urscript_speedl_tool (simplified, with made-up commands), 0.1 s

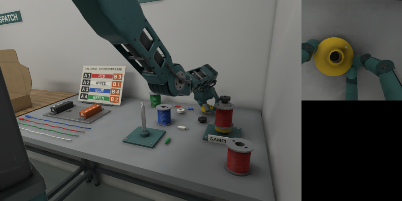R 277 346 858, 45 85 28, 53 0 -85, 36, tips 0 -64 152, 7 4 152, -7 4 151. Base. Camera 377, -2 31 95, 100 6 0

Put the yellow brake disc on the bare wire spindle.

speedl(in_tool([-0.027, -0.006, -0.196, -0.13, 0.00, 0.22]), a=5)
rq_move(218)
set_thumb([0.000, 0.000, 0.000])
set_index([0.016, 0.008, 0.006])
set_middle([0.000, 0.000, 0.000])
set_base([0.000, 0.000, 0.00])
